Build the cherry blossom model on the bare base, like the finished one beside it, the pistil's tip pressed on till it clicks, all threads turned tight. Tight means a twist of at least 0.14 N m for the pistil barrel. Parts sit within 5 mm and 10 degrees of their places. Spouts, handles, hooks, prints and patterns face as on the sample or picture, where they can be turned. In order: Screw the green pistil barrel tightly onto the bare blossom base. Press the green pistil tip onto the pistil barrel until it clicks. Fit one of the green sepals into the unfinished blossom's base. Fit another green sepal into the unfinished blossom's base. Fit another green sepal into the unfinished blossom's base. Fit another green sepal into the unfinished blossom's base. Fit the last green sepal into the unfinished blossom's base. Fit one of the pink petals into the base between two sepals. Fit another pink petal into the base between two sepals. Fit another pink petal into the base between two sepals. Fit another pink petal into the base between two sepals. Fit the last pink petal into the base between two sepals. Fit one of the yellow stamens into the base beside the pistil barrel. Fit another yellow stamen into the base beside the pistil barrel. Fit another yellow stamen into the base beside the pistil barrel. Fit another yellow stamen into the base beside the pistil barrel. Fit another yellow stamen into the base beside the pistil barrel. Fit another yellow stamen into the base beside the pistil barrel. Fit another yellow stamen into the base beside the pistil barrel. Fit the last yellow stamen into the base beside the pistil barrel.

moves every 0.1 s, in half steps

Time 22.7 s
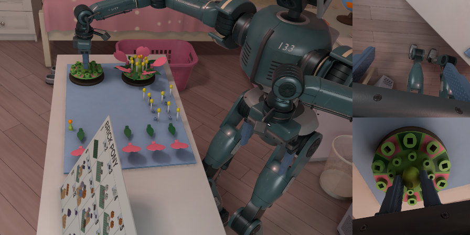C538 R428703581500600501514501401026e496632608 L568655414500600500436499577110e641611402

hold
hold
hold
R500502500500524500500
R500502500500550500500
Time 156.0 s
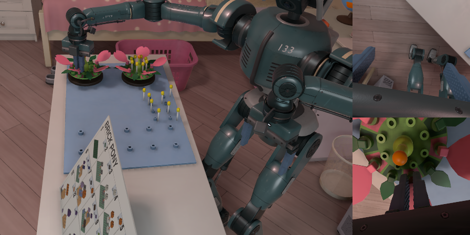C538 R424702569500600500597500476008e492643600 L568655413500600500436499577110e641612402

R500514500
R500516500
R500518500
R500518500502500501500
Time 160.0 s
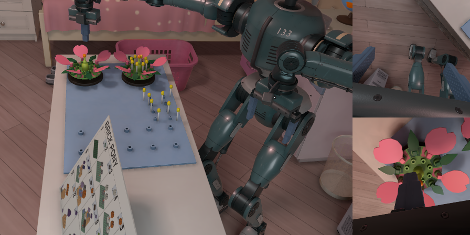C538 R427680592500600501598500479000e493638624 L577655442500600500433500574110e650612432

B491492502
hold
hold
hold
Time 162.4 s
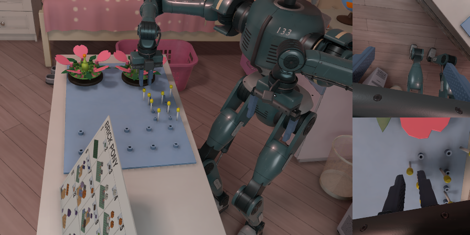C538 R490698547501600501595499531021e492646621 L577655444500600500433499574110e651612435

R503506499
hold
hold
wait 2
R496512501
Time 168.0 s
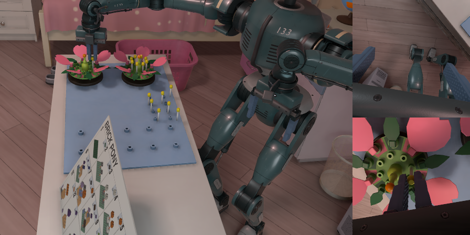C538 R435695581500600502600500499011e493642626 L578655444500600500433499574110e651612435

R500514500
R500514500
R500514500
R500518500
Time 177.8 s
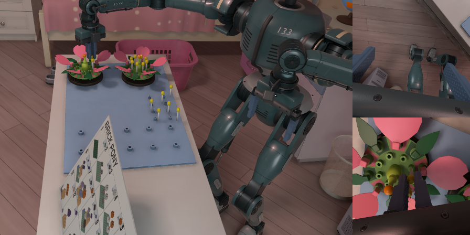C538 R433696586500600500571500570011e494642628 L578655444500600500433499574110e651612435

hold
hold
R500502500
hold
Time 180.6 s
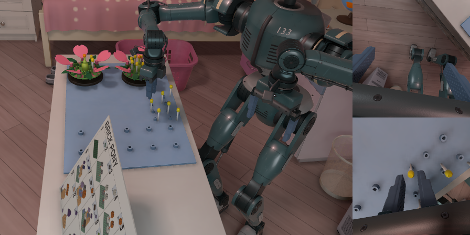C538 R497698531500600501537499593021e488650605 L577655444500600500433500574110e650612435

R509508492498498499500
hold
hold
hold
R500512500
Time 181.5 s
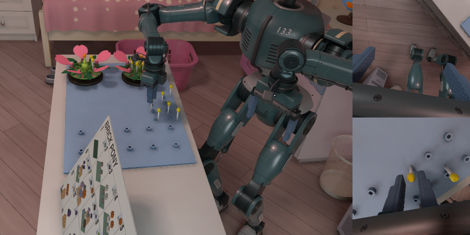C538 R497703530501600501536499593021e489653604 L577655444500600500433499574110e651612435

R500510500
hold
hold
R500500500500500500479
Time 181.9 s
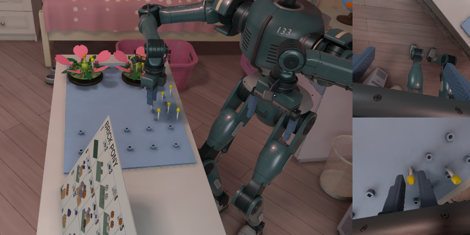C538 R497705530501600501536499593021e489654604 L577655444500600500433499574110e651612435

hold
hold
hold
hold
hold
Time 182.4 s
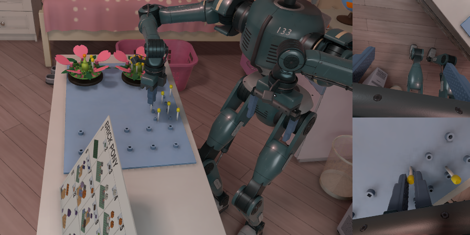C538 R497705530501600501536499593011e489654604 L578655444500600500433499574110e651612435

R500484500
R497468501
R491456508500498500500
R479450518500496500500
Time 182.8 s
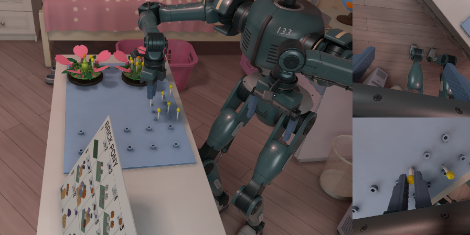C538 R496698531500600501536499593011e488652605 L578655444500600500433499574110e651612435

R454446537500494500500
R430444557500490500500
R412446574500486500500
R403448582500486500500
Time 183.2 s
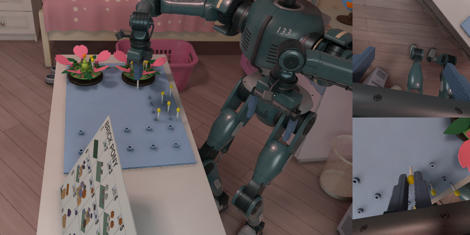C538 R481686544500600500528500596011e489645615 L577655444500600500433499574110e651612435

R398450584500486500500
R398454584500484500500
R398462584500484500500
R398472586501484503500
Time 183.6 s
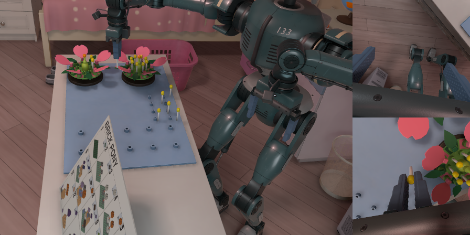C538 R459677562501600500518500598011e493640625 L578655444500600500433499574110e651612435

R398484586501484503500
R399494582499484502500
R397506582499486502500e498488499
R402516579501486503500
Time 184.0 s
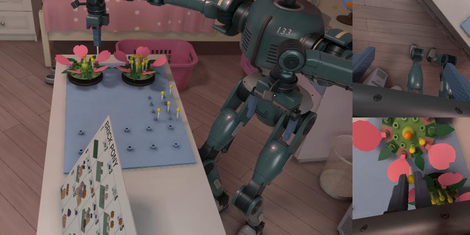C538 R438677580501600500507500600011e493638628 L578655444500600500433499574110e651612435

R420526564501488503500
R441536546501490503500
R466548525
R484554509
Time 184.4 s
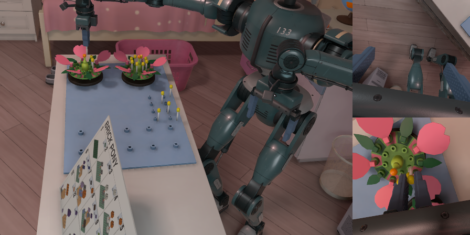C538 R427685589500600501501499600011e492639625 L577655444500600500433499574110e651612435

R496546501
R499534497
R501518498
hold
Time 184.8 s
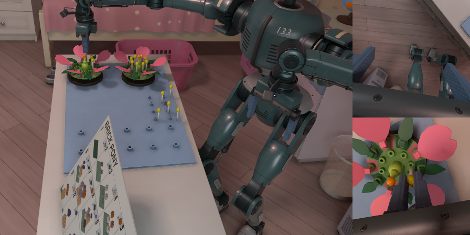C538 R427691589500600501501499600011e492641625 L577655444500600500433499574110e651612435

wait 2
R500502500
R500506500500498500500
R500510500
R500512500
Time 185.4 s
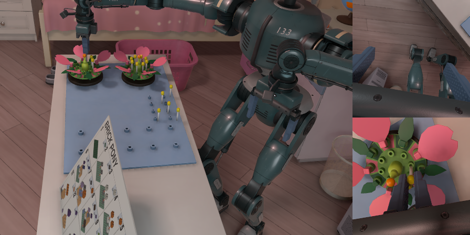C538 R427692589500600501500499600011e492641625 L577655444500600500433499574110e651612435

R500512500
R500512500
R501512498
R500510500
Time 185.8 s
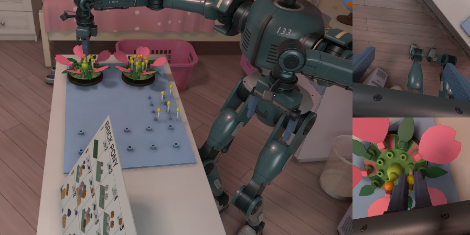C538 R427694589500600501500499600011e493642625 L578655444500600500433499574110e651612435

R500510500
R500512500
R500514500
R500514500
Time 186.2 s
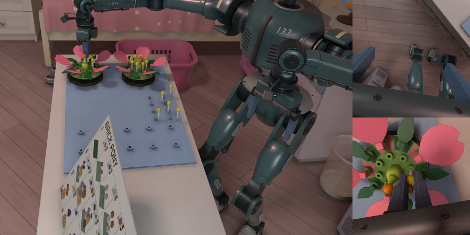C538 R427696589500600501500499600011e493642625 L578655444500600500433499574110e651612435

R500512500
R500516500
R500518500
R498502499
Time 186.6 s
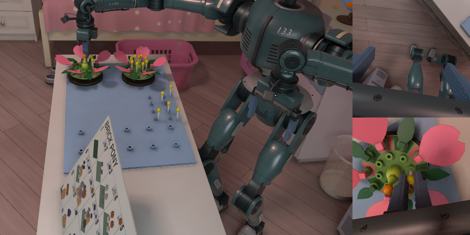C538 R427696589499600500500500600011e493642625 L578655444500600500433499574110e651612435

hold
hold
R500502500
hold
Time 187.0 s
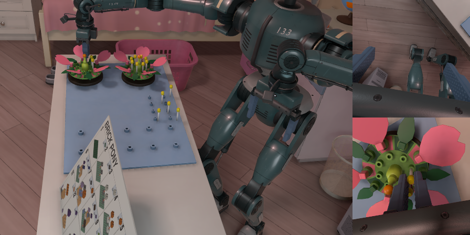C538 R427696589500600501500499600011e492642625 L578655444500600500433499574110e651612435

hold
R500502500500500500510
R500502500500500500505
hold
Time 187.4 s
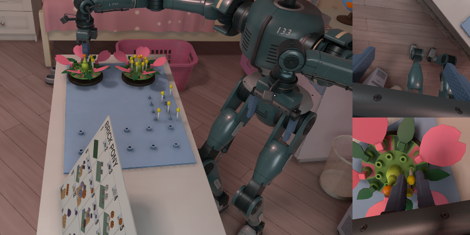C538 R427697589500600501500499600016e493643625 L577655444500600500433499574110e651612435

hold
R500492500
R499476502
R502462501
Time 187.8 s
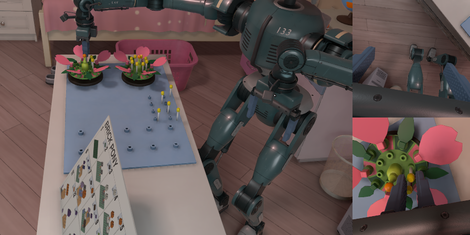C538 R427693589500600501500499600016e493642625 L577655444500600500433500574110e651612435

R503458499
R509464491500498500505
R527476475501496498500
R549486455500492500500
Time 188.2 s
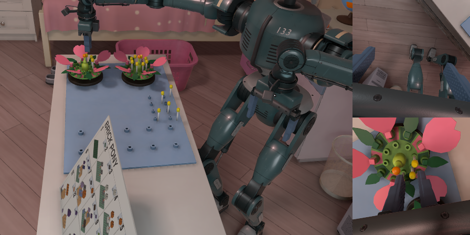C538 R431687585500600501498499600021e493640626 L577655444500600500433500574110e651612435

R573492434500488500500
R589498418500486500500
R595504411501486498500
R595506411499486497500
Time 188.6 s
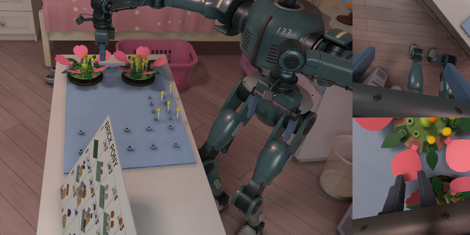C538 R449687568500600501488499599021e494641628 L578655444500600500433500574110e651612435

R597510410499484497500
R598512408501484498500
R598514408501486498500
R595518410500486500500e483510450
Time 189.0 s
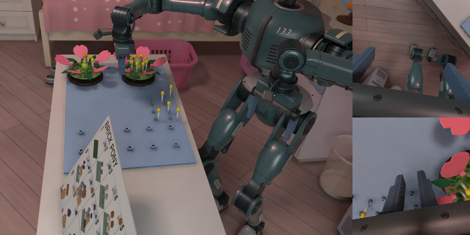C538 R470689549500600501478499597021e491644621 L577655444500600500433500574110e650612435

R598520408498484499500e483516437
R596520408499484497500e484522427
R597522410501484498500e487526418
R592522415500486500500e491520413
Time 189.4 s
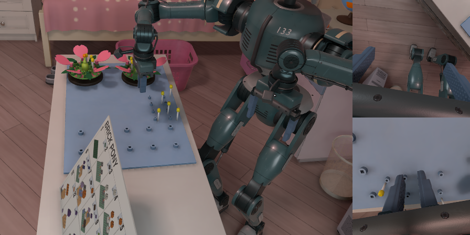C538 R490694530500600501466499594021e488648606 L577655444500600500433500574110e650612435

R585522421500486500500e497522415
R568518434498490499500
R546518456498492499500
R524512478
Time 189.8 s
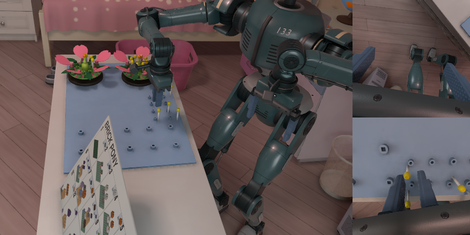C538 R503698518500600500460500592021e488652591 L578655444500600500433500574110e650612435

R509506492
R501502498
hold
R500500500
R503504499
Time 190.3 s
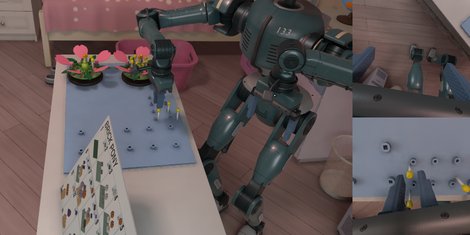C538 R503698517501600500460500592021e488653590 L577655444500600500433499574110e651612435

R507516498
R507526498
R504528499501500498500
R503524499
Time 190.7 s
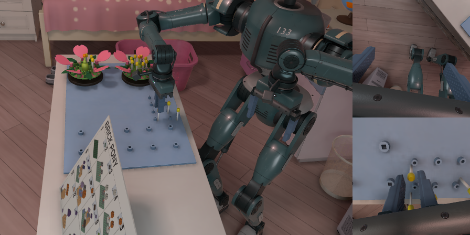C538 R505703517501600500460500592021e488655590 L577655444500600500433499574110e651612435

R500516500
R500508500
hold
hold
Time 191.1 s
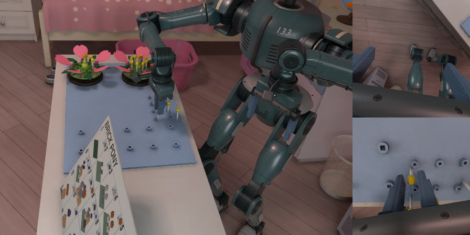C538 R505705517501600500460500592021e489655590 L578655444500600500433499574110e651612435

R500500500500500500479
hold
hold
hold
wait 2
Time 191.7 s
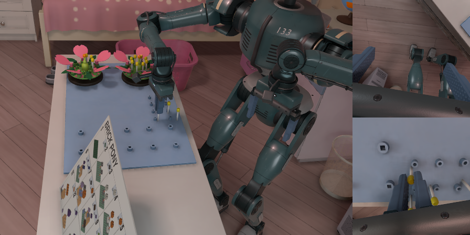C538 R505705517501600500460500592011e489655590 L578655444500600500433499574110e651612435

R499482502
R494464504
R479454518500496500500
R460454533500494500500
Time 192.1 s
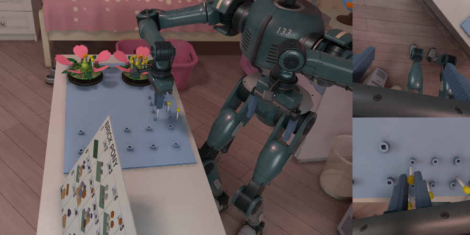C538 R503699518501600500459500591011e488653591 L578655444500600501433499574110e651612435

R438456553500492500500
R418454568500490500500
R409456577502488501500
R404456580502488501500
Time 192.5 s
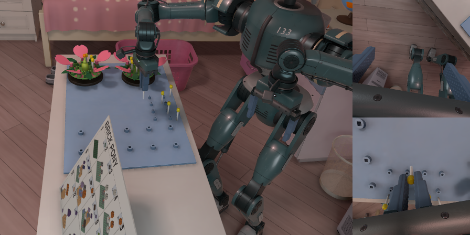C538 R487689531501600500453500588011e487647605 L577655444500600500433499574110e651612435

R401458581500488500500
R404460580500488500500
R403460582502488501500
R403458582501488503500
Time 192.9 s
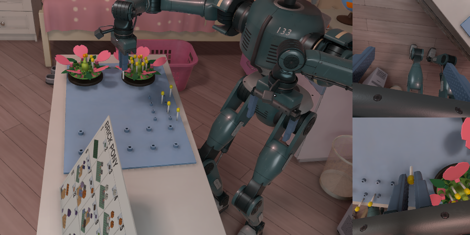C538 R466680549501600501445500584011e490642617 L578655444500600500433499574110e651612435

R403462582499488502500
R401466581499488502500
R404472580502488501500
R404478580502486501500
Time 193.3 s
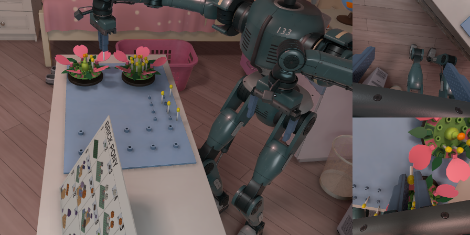C538 R446673566501600501438500579011e491638622 L578655444500600500433499574110e651612435

R405490578501486503500
R406506574501488503500
R417532565501490503500
R435556550501492503500
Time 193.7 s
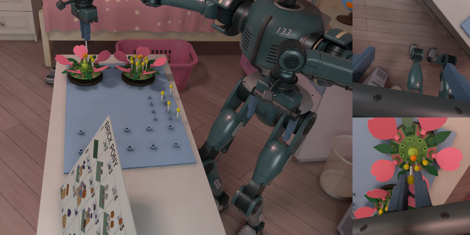C538 R427674582501600501432500573011e489637618 L578655444500600500433499574110e651612435

R458572532
R478574514
R493558502500498500500
R498540499500498500500
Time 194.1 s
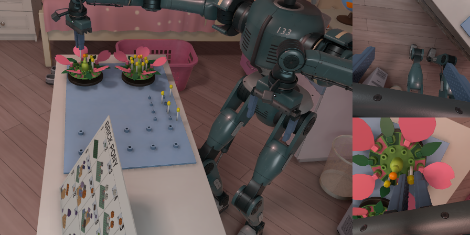C538 R422688587501600502430499572011e489640616 L577655444500600500433499574110e651612435

hold
R500506500
R500500500
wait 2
R499504497
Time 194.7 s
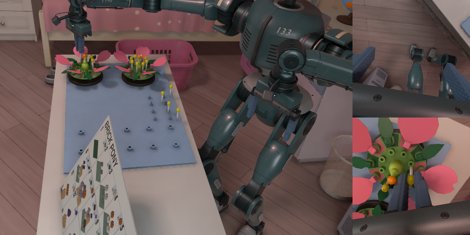C538 R421690587500600502430499571011e489641617 L577655444500600500433499574110e651612435

R499510497
R499512497
R498512499
R500512500
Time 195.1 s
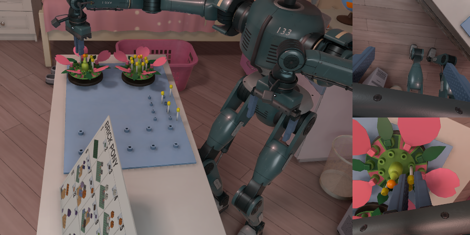C538 R421693586500600502430499571011e489642616 L578655444500600500433499574110e651612435

R500512500
R500512500
R500512500
R500512500
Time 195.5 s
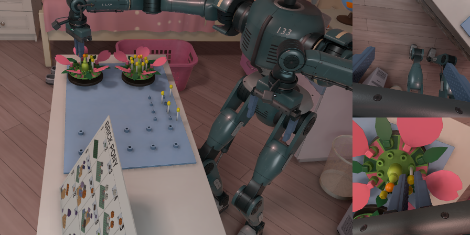C538 R421695586500600502430499571011e489643616 L578655444500600500433499574110e651612435

R500512500
R500514500
R500516500
R500516500
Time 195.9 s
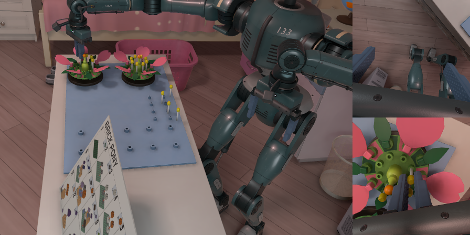C538 R421696586500600502430499571011e489643616 L578655444500600500433499574110e651612435

R500518500
R498502499
hold
hold
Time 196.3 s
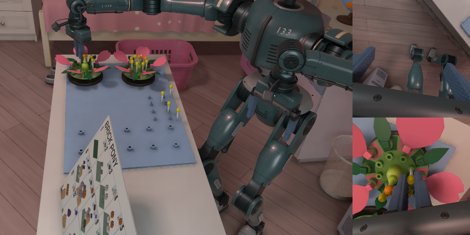C538 R421696586501600502430499571011e489643616 L578655444500600501433499574110e651612435

R500502500
hold
hold
R500502500500500500510
